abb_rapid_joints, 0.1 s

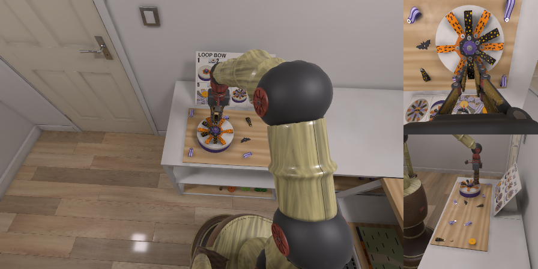R joints -32 23 23 85 0 49 15, 562 329 119, 0 -1 -100, -29 96 -1, 17. Torso joints 175. Base. Camera 42 220 850, 47 17 -86, 34 -94 0
MoveAbsJ [-31.7,23.1,22.7,84.7,-0.3,49.3,15.1], vmax, fine, tool0;
g_MoveTo 17.1;
Set_torso [175.3];
Set_base [0.0,0.0,0.0];

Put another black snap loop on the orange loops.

MoveAbsJ [-31.7,23.2,23.3,85.0,-0.1,47.8,15.0], vmax, fine, tool0;
g_MoveTo 11.5;
